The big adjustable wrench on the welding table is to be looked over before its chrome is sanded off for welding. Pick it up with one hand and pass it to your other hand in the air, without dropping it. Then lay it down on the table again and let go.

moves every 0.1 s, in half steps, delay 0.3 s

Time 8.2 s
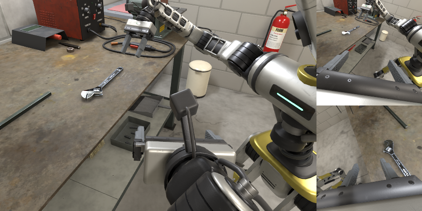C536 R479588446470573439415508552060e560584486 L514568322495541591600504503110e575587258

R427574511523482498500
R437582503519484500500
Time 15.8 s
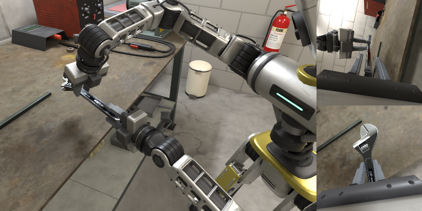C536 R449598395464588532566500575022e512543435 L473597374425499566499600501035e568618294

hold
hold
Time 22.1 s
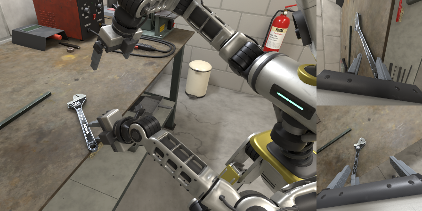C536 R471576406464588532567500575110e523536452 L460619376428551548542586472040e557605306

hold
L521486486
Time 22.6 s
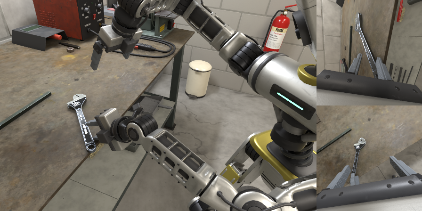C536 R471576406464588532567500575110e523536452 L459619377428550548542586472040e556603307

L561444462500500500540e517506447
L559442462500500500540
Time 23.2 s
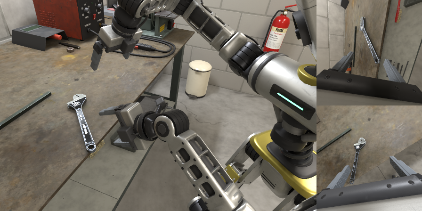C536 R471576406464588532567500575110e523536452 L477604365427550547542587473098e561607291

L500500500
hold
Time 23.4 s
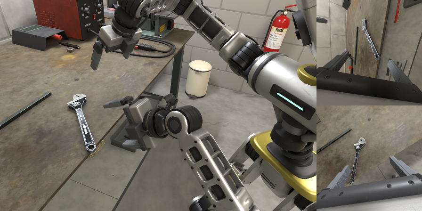C536 R471576406464588532567500575110e523536452 L480600363427550547542587473110e562606287

hold
hold
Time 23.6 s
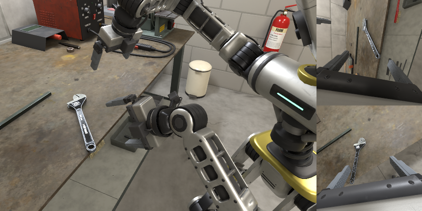C536 R471576406464588532567500575110e523536452 L482598361427550547542587473110e562606287

hold
hold
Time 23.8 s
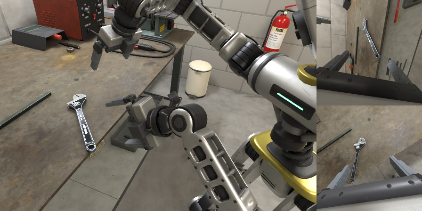C536 R471576406464588532567500575110e523536452 L482598361428550547542587473110e562606287

hold
hold
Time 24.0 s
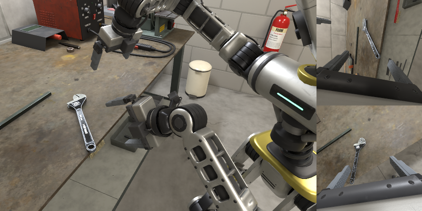C536 R471576406464588532567500575110e523536452 L482598361428550548542587473110e562606287

hold
hold
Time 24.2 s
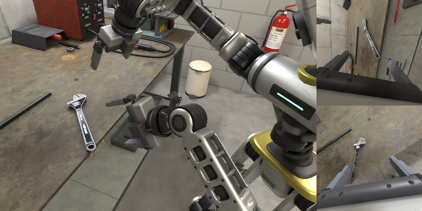C536 R471576406464588532567500575110e523536452 L482598361428550548542587473110e562606287

done
